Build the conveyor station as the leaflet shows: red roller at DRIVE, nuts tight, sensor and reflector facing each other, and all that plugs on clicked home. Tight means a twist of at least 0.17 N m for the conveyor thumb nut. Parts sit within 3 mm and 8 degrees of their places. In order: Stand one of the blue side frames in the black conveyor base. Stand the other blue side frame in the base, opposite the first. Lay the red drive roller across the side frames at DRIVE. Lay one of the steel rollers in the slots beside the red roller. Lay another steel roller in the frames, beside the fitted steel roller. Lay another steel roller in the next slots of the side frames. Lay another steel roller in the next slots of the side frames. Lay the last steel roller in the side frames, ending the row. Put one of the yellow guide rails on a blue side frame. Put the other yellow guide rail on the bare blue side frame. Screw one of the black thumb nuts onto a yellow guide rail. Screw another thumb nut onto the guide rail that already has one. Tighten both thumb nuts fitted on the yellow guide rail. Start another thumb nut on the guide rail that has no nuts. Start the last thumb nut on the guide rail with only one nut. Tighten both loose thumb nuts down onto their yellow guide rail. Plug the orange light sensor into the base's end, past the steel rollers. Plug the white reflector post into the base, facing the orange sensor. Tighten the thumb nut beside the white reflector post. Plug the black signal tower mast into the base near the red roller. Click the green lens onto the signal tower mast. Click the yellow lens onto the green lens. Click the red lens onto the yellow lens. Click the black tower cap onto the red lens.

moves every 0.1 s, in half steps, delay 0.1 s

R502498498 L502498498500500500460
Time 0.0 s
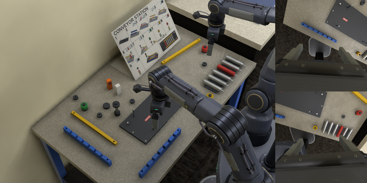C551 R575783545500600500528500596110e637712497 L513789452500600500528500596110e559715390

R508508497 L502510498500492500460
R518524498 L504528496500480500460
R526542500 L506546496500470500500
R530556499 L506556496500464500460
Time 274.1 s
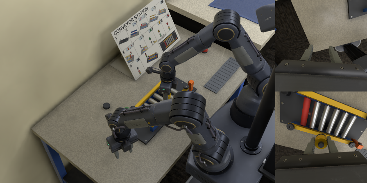C551 R521828506501600500528500596035e573712494 L477811422499600500587500548048e530702395

R400478462
R402478462
R404480462
R404480462e448558474
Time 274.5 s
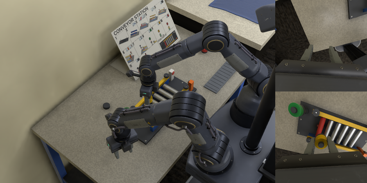C551 R500824498501600500528500596035e563720489 L477811422499600500587500548048e530702395

R409482466
R425490470
R446498480
R473500490
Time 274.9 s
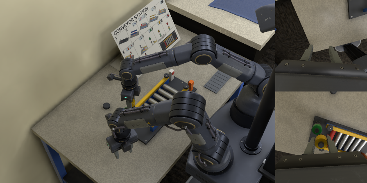C551 R481821491501600500528500596035e553732485 L477811422499600500587500548048e530702395

R494498497
hold
hold
R500512502
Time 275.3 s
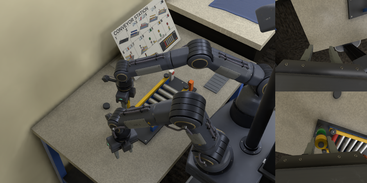C551 R477821489500600500528500596035e551735485 L477811422499600500587500548048e530702395

R498526502
R500530502
R502520502
R504510500
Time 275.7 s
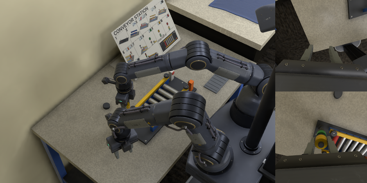C551 R476825490500600500528500596035e550738485 L477811422499600500587500548048e530702395

R504502500
hold
hold
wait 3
R504496500
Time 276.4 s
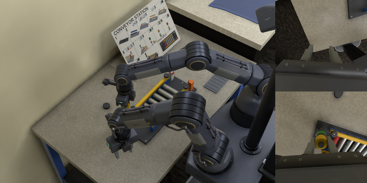C551 R477827490500600500528500596035e549738485 L477811422499600500587500548048e530702395

hold
hold
hold
R504506502
R504514502
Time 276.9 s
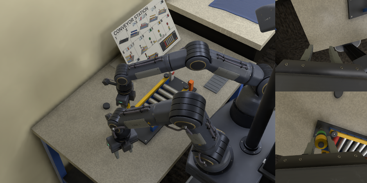C551 R477826490500600500528500596035e549738485 L477811422499600500587500548048e530702395

R502518500
R504522500
R504524500
hold
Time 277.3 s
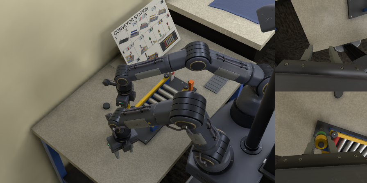C551 R477827490500600500528500596035e549739485 L477811422499600500587500548048e530702395

hold
R504514500500500500500
R504506500
R504498500
R504492500
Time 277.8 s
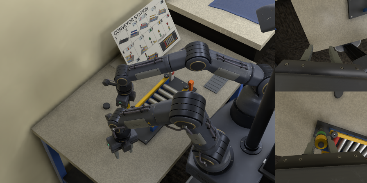C551 R477827490500600500528500596035e549739485 L477812422499600500587500548048e530702395

R504490500
hold
hold
R504494500
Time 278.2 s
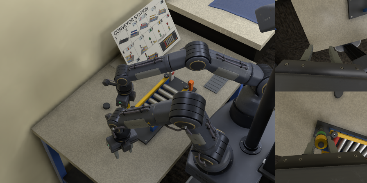C551 R477827490500600500528500596035e549738485 L477811422499600500587500548048e530702395

R504496500500500500513
hold
hold
hold
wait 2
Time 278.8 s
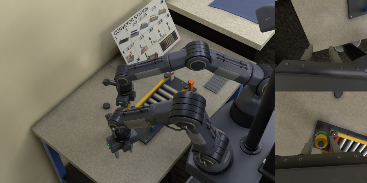C551 R477827490500600500528500596048e549738485 L477811422499600500587500548048e530702395

hold
hold
hold
R502464500
R504428504500500500506
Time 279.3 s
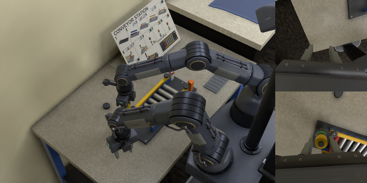C551 R477827490500600500528500596048e549738485 L477811422499600500587500548048e530702395

R515410515
R529422530
R549454554
R565490575
